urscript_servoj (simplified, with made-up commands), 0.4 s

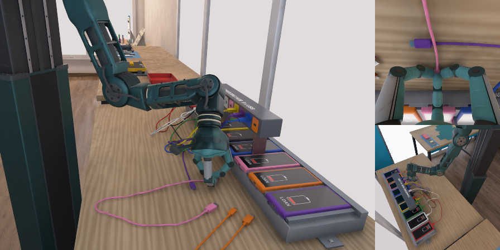R joints 2 17 87 -34 -92 -95, 516 -60 0, 16 10 -98, -3 100 9, 5, tips 0 -15 137, 14 8 137, 2 -1 130. Torso joints 705. Base. Camera 631 -717 412, -27 89 -36, 95 30 4
servoj([0.0303, 0.3016, 1.5164, -0.5957, -1.6138, -1.6536])
rq_move(246)
set_thumb([0.000, -0.015, 0.137])
set_index([0.014, 0.008, 0.137])
set_middle([0.002, -0.001, 0.130])
set_torso([0.705])
set_base([0.000, 0.000, 0.0000])

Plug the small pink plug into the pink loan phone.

servoj([0.0313, 0.2907, 1.5229, -0.5936, -1.6049, -1.6589])
rq_move(241)
set_thumb([0.000, -0.017, 0.137])
set_index([0.016, 0.009, 0.137])
set_middle([-0.001, 0.001, 0.131])
set_base([0.000, 0.000, -0.0003])
